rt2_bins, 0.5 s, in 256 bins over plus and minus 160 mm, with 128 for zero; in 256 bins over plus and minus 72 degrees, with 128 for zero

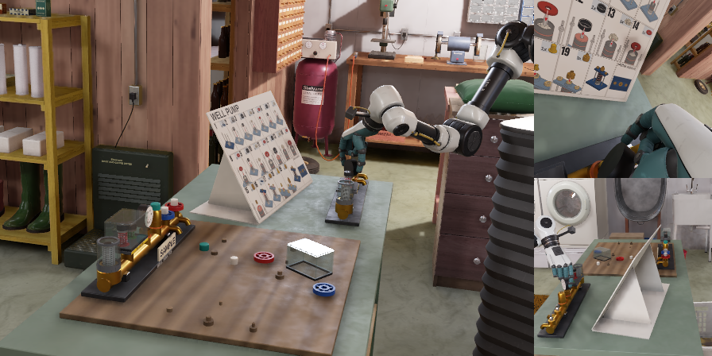R 467 -404 991, 0 0 -100, -19 -98 0, 35, tips 15 12 124, 15 81 125, 6 43 74, -10 40 66, -22 39 59. Base. Camera 1891 809 1482, -65 -71 -28, -75 66 4

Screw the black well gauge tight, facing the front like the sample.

0 128 128 128 128 128 128 181 128 132 128 128 124 128 128 128 128 128 128 128 128 128 128 128 128 128
